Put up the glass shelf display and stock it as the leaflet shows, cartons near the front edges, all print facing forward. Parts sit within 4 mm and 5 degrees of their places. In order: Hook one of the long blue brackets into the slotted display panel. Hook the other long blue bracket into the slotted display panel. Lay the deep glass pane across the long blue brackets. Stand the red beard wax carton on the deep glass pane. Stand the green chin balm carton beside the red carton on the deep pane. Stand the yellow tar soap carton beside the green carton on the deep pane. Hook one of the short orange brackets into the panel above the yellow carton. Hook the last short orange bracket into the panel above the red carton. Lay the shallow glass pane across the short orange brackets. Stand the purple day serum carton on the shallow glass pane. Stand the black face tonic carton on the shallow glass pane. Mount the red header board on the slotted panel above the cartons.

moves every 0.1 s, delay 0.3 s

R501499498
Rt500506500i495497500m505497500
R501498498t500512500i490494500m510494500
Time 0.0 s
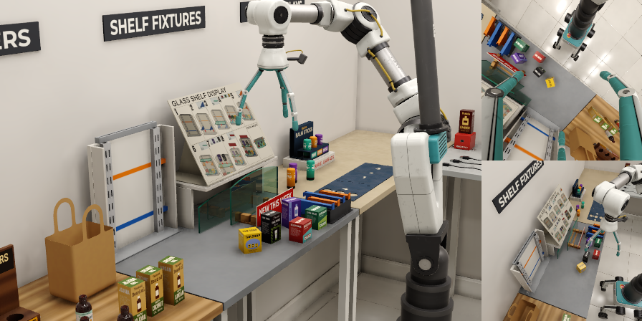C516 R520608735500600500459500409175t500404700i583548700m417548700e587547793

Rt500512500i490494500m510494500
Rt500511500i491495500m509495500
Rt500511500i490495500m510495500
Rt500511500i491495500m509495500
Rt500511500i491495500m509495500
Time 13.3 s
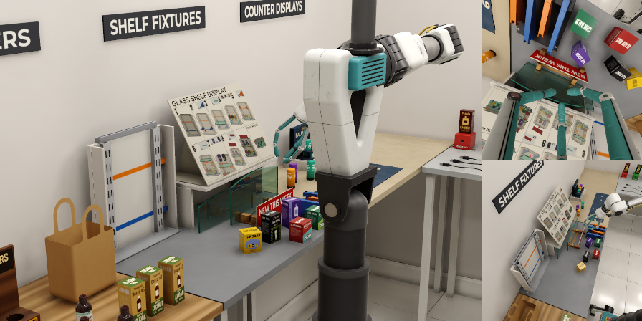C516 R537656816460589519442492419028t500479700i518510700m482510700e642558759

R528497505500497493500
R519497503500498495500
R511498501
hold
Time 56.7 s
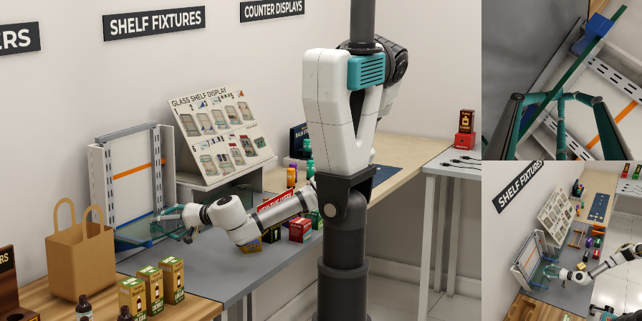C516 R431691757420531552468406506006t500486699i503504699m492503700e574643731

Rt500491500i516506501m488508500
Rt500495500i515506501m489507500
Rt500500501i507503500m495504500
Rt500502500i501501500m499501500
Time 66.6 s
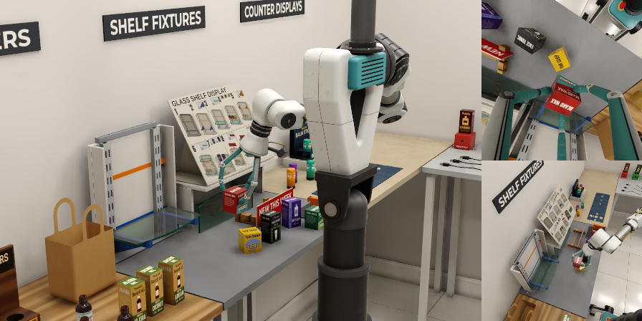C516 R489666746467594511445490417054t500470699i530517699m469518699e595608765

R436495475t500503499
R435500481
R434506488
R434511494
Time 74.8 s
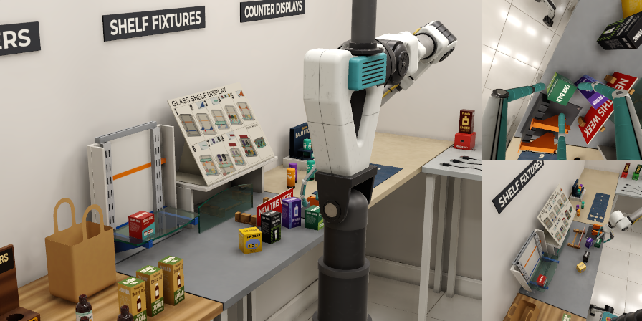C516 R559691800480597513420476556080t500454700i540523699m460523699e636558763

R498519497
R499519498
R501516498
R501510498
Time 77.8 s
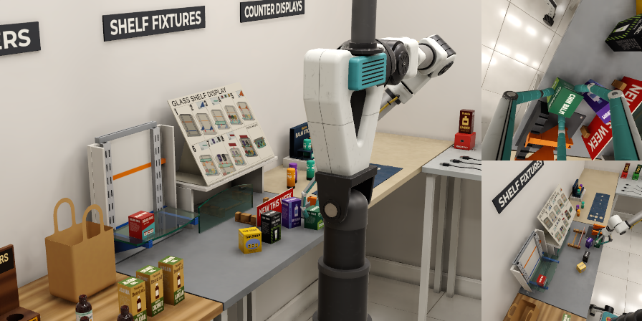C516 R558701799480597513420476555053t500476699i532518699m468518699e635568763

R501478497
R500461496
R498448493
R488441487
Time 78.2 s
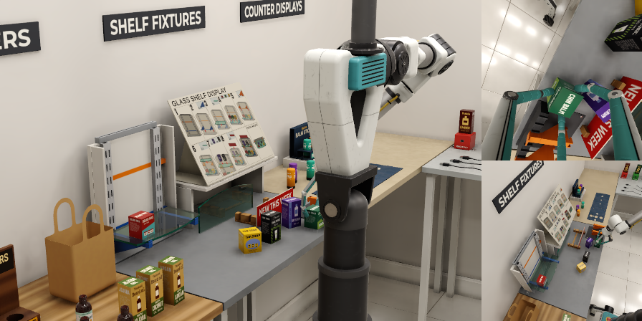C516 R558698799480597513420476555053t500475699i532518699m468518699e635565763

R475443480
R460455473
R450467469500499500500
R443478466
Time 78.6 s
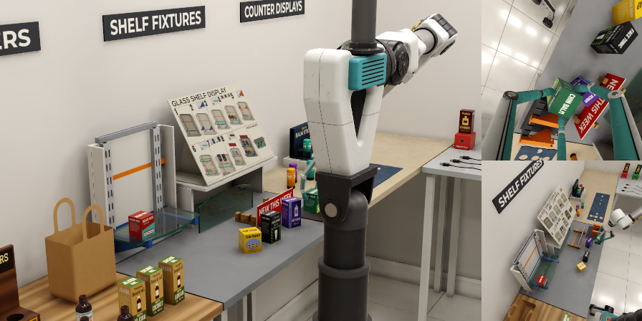C516 R555681796480597514420476555053t500475699i532518699m468518699e635550763

R440484465
R438487465
R438488465
R437488465
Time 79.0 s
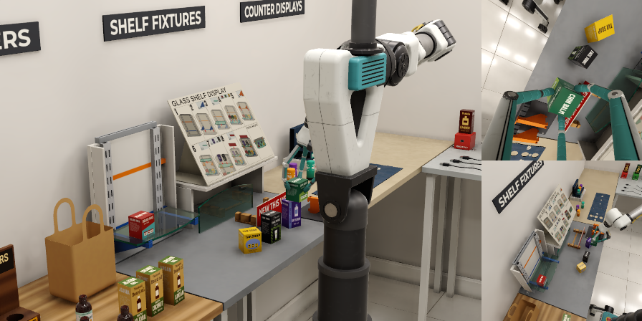C516 R537672785480597513420476554053t500475699i532518699m468518699e634564764

R437488465
R437488465501499500500
R438488464
R438488464e434542497
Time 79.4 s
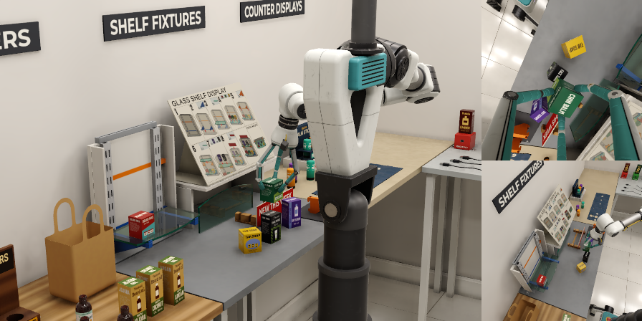C516 R516669774480597513420476554053t500476699i532518699m468518699e622595764

R438488465
R438489466
R437490466
R436494470500499501500i489496498m511496498
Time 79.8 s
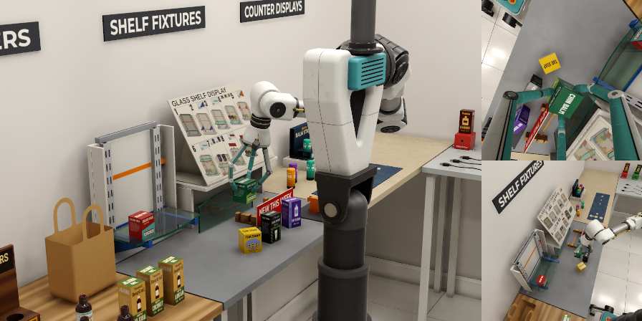C516 R496665763480597513419476554053t500476699i532518699m468518699e599612762

R434498475
R433505482
R432511489
R433516494
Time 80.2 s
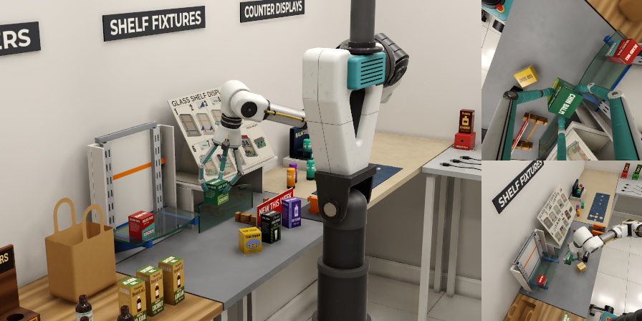C516 R474663753480597513419476553053t500476699i532518699m468519699e575620758

R435520499
R444522502
R455523503
R470522504
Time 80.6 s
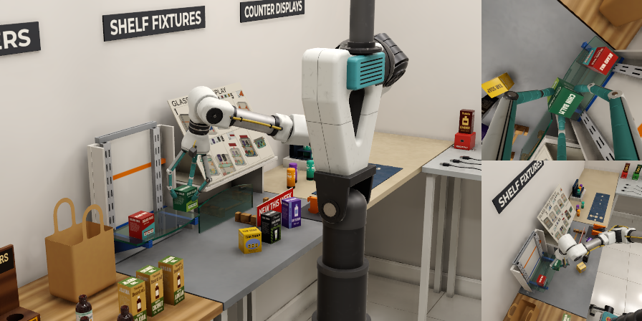C516 R452669751480597513419476553053t500476699i532518699m468519699e554621752

R481520504
R491513503
hold
hold
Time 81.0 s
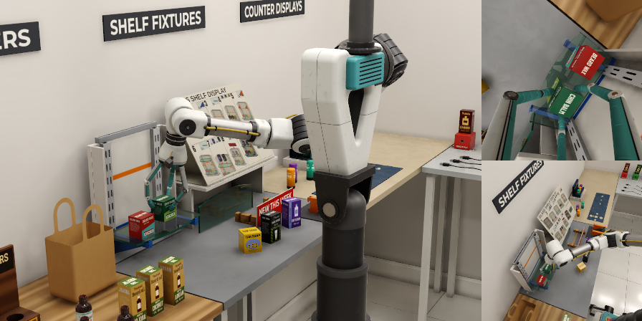C516 R439676752480597513419476553053t500476699i532518699m468519699e544621747

R500499499
hold
hold
R501502498500499500500
R502505498499499500500
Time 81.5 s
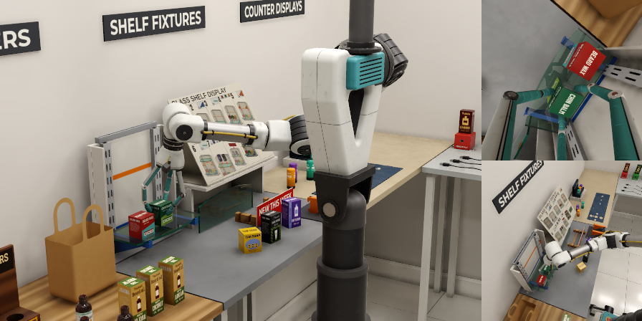C516 R438678753479597513419475553053t500476699i532518699m468519699e544621747

R502506498t500505499m512496498
R501505499
R501502499
hold
hold
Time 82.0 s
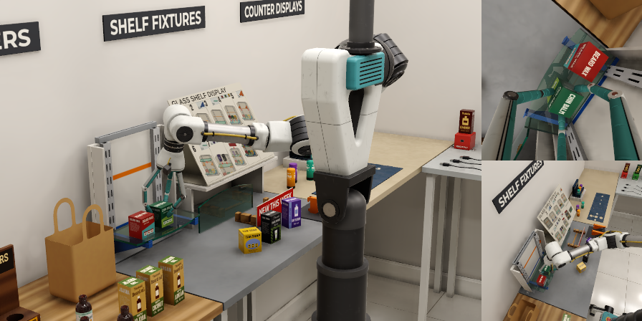C516 R438680753479597512418476552053t500476699i532518699m468519699e544622747

hold
Rt500502499i494498499m506498499
Rt500499500i500500501m500500501
Ri501500500m499501500
Rt500499500i501501500m499501500
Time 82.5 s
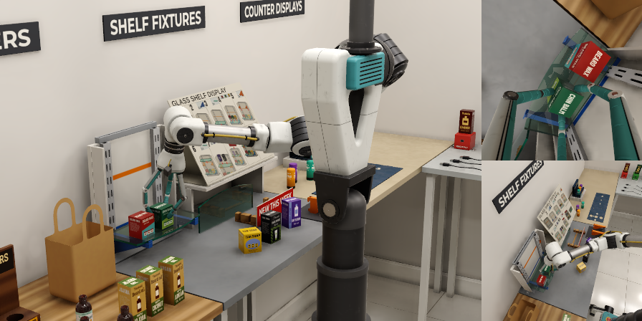C516 R438681753479597512418476552053t500476699i532518699m468519699e545622746

Rt500498500i501501499m498501499
Rt500497500i502502500m498501500
Rt500487500i507504500m493504500
Rt500484500i507504500
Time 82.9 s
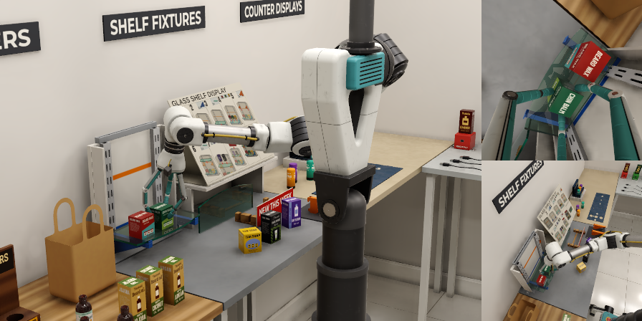C516 R438681753479597512418476552057t500474699i534519700m466520699e545622746

Ri504502500m496502500
Ri499500500m500499500
Ri497499500m502498500
Rt500500501m503498500
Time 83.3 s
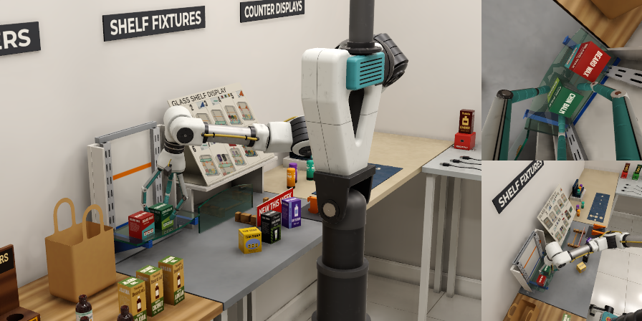C516 R438681753479597512418476552076t500459699i540523699m460524699e545622746

hold
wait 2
R500490499e500495505
R501481499e500492508
R503468499500500501500
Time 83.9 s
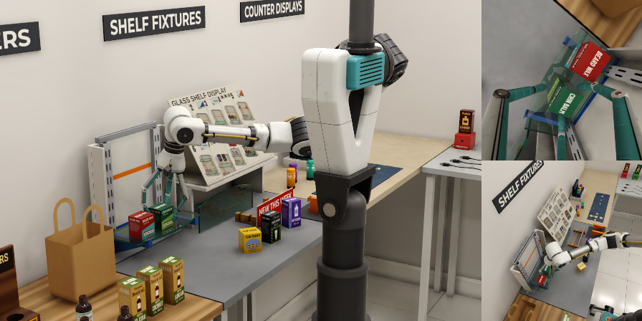C516 R438681753479597512418476552074t500457700i538522699m462521699e545622746

R509463498499499501500
R526470498500496499500
R542484498501492498500t500499500i501500500m499501500
R551497498502487496500
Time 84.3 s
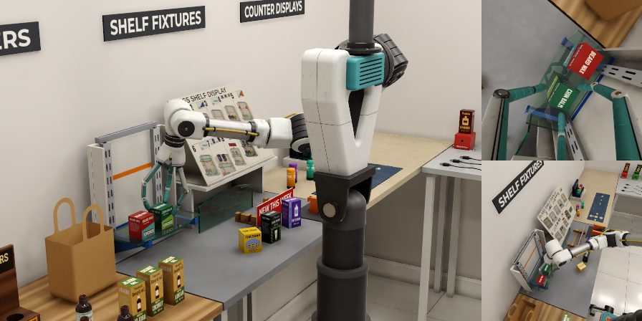C516 R439673753478597512418475552074t500457700i538522699m462521699e545619749

R552505498502482494500
R550507498503479493500t500499500
R549509497503478492500
R549509498503477492500
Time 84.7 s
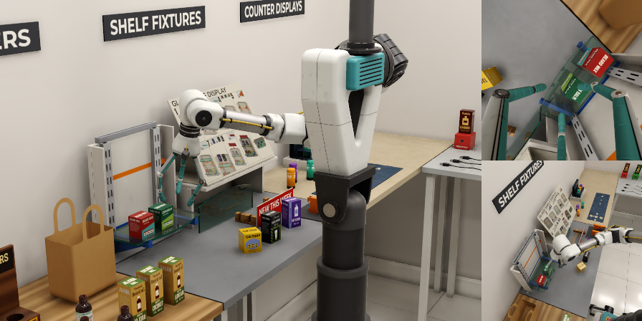C516 R454670753480597511412477541076t500456700i538522699m461522699e557619755

R549509497503477492500
R549508498503477493500
R549509497503477493500
R549509497503477493500
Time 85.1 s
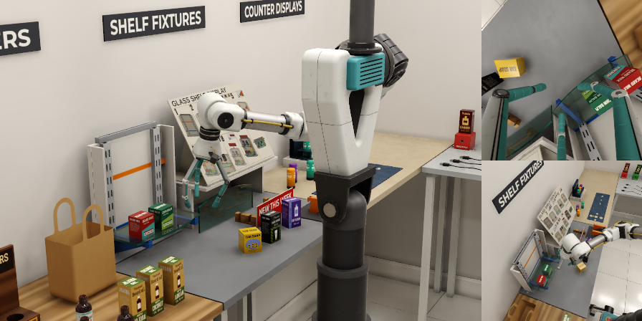C516 R471673752485598510403484516076t500456700i539522699m461522699e570617760

R548509498503477493500
R548510497503478493500
R547513498503479493500
R539522498503482494500
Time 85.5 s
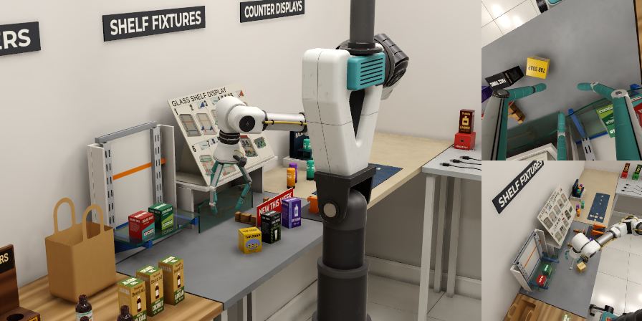C516 R487677752490599511401491489076t500456700i539522699m461522699e583614763

R529531498502486495500e523495500
R517532498e513500498
R508528498
R503517498
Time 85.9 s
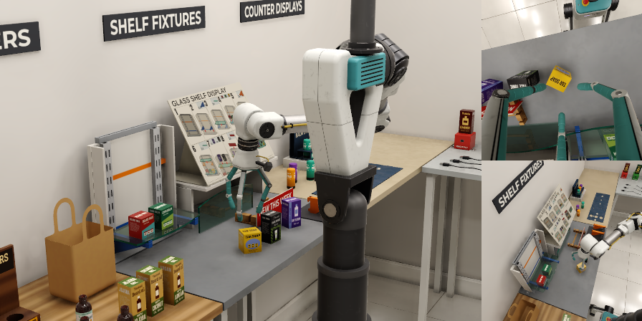C516 R501683752494599512405499467076t500456700i539522699m461522699e594611764

R501508498
hold
R500500499
hold
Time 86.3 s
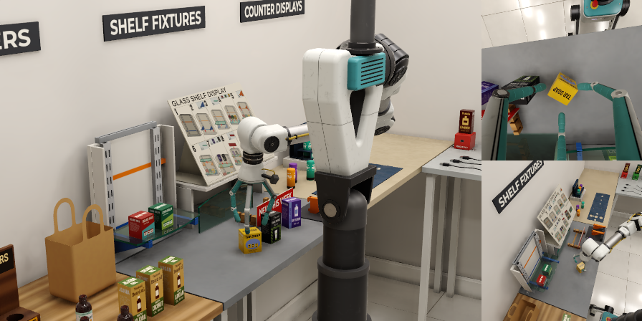C516 R503691752495599512406500465076t500456700i539522699m461522699e595612763

hold
R500504498
R500509497501501500500
R500515497
R500519498
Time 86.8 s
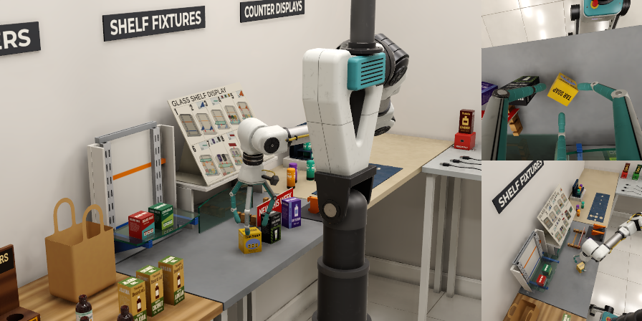C516 R503691752495599512406500465076t500456700i539522699m461522699e595612763

R500518498
R500516498
R500509498
hold
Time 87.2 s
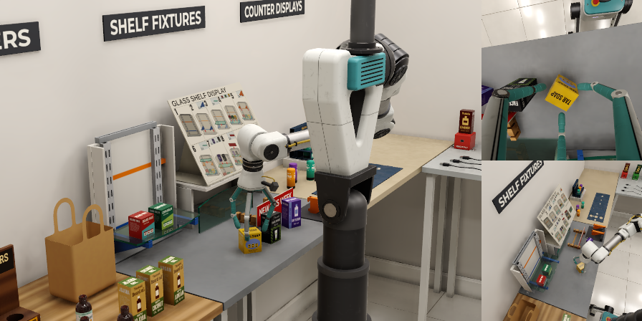C516 R503697752496599513406500466076t500456700i539522699m461522699e595614762

hold
hold
Rt500503500i498499500m502499500
R500499499t500505500i496498500m504498500
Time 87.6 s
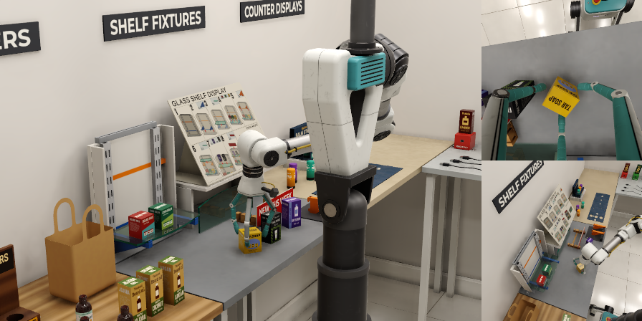C516 R503700751495599513406500465076t500456700i538522699m461522699e595615761

Rt500505500
Rt500505500i496498500m504498500
Rt500505500i496498500m504498500
Rt500506500i496498500m504498500
Rt500506500i496497500m504497500
Rt500506500i496497500m504497500
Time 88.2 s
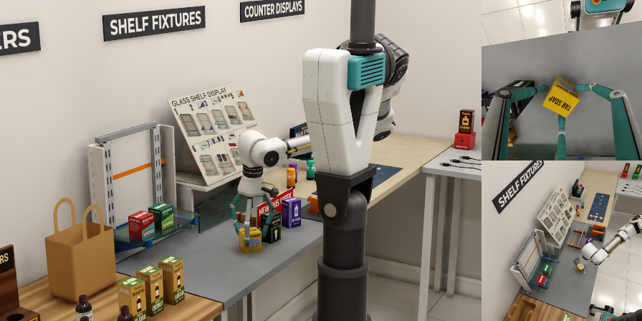C516 R503700751495599513406500465065t500462700i534520699m466520699e595615761

Rt500500499i496497500m504497500
Rt500503499i497499499m503499499
Rt500507498i492496498m508496498
Rt500510498i489495497m511495497
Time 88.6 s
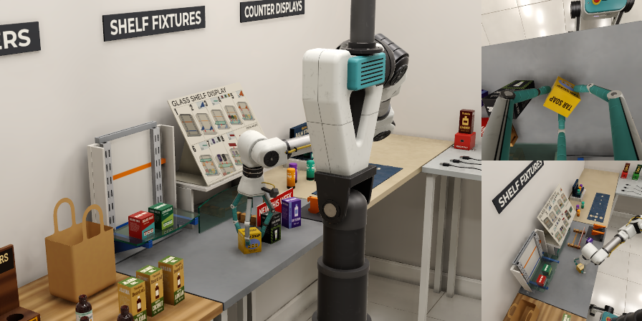C516 R503700751495599513406500465055t500468700i530517700m469517700e595615761

Rm511494498
Rm511494498
hold
Ri489495498
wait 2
R498491500
R495481501
R488465503500499500500
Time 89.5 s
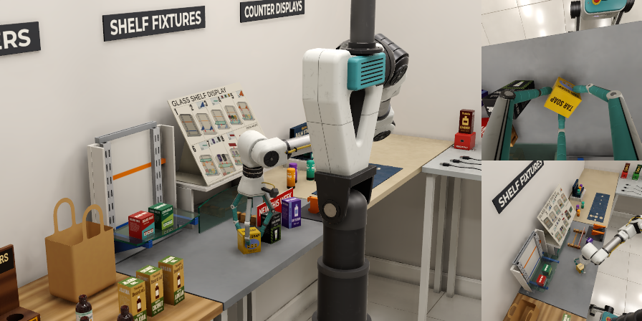C516 R503700751495599513406500465052t500471699i529517699m470517699e595615761

R482453505500496500500
R475447506500491500500
R469449507500485500500t500506499m512495498
R467458507500481500500
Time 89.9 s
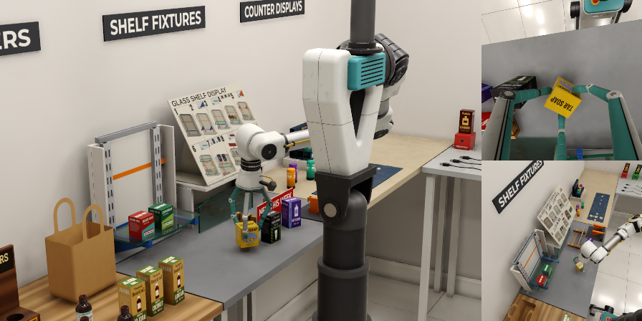C516 R500691753495599513407500464052t500471699i529517699m470517699e592613763

R467468506500478500500
R468475506500477500500
R468478506500476500500
R466479507500476500500i488496498m512495497
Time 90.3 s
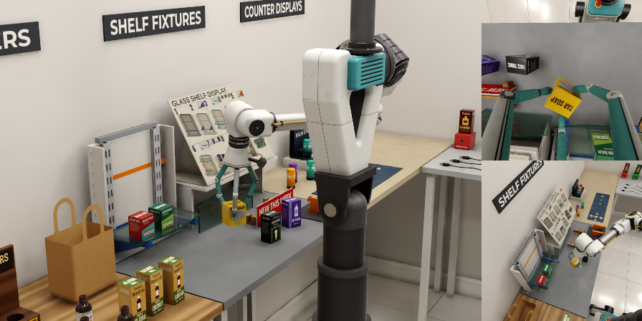C516 R490677755493599512415500447052t500471699i529517699m470517699e584609766

R464481508500477500500
R457485514500479500500
R449492519501483500500
R443499525501489501500
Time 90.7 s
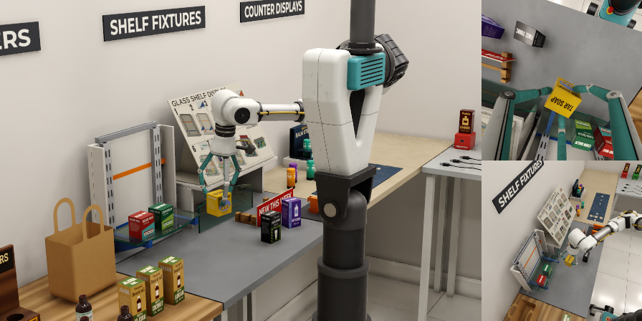C516 R478670758490599509433500426052t500471699i529517699m471517699e575605768

R443506527
R450512525
R461517520
R473519514
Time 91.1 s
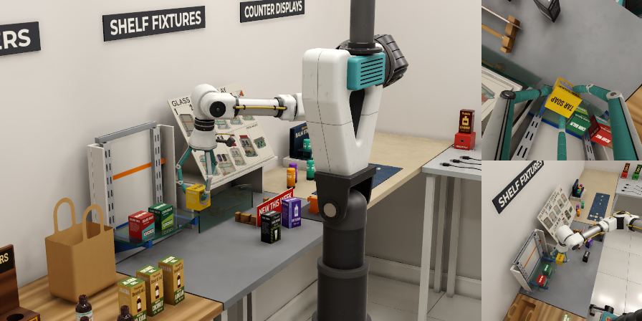C516 R460670765489599507445500416052t500471699i529517699m471518699e559604766

R483518509
R492512505t500505499i487497497
hold
hold
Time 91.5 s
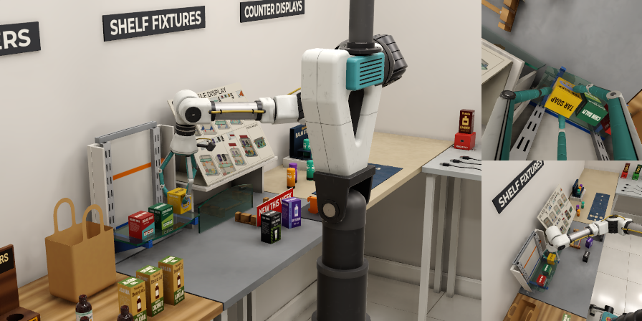C516 R449676771489599507446500416052t500471699i529517699m470518699e549604762

hold
hold
R502502499499499499500
R503506499498498499500
R502507499498498499500
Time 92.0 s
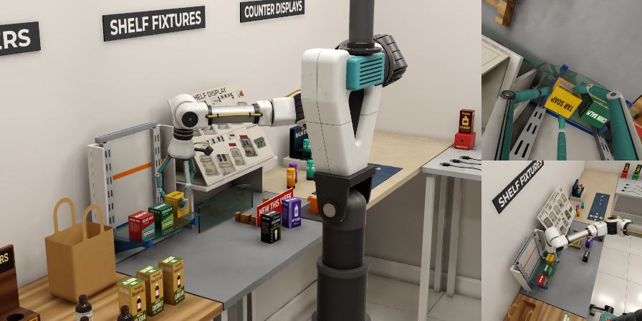C516 R448678772488599508445500416052t500471699i529518699m470517699e549605761

R501505499
hold
hold
Ri488495497m513496497
